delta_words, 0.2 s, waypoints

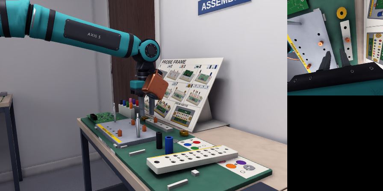R 6 192 804, 0 100 -1, 88 1 47, 28. Camera 265, -1 16 99, 100 3 0

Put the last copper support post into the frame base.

R right 27 down 5 away 35 tipaway 0
